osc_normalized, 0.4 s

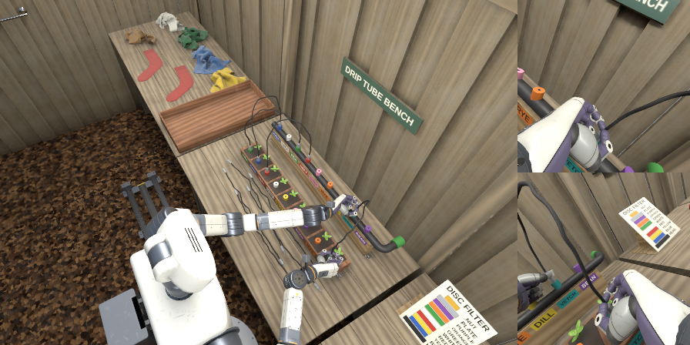R 604 9 926, 72 59 -36, 64 -76 3, 0, tips 19 38 104, 19 52 105, 7 45 63, -10 42 56, -22 42 51. L 778 84 1006, 69 -63 -35, -69 -73 -5, 0, tips 19 -38 105, 19 -52 107, 6 -45 63, -10 -43 56, -22 -42 51. Base. Camera 80 -342 2204, 28 53 -80, 88 -48 -1

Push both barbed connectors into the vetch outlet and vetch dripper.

[-0.071, -0.014, 0.136, 0.000, 0.000, 0.000, 0.74, -0.028, -0.221, 0.123, -0.044, 0.231, 0.117, -0.001, -0.005, 0.056, 0.002, -0.010, 0.043, 0.001, -0.009, 0.046, -0.095, 0.023, 0.160, 0.000, 0.000, 0.000, 0.73, -0.027, 0.229, 0.118, -0.049, -0.238, 0.118, 0.000, 0.004, 0.046, 0.001, 0.018, 0.063, 0.001, 0.010, 0.044, 0.000, 0.000, 0.000]
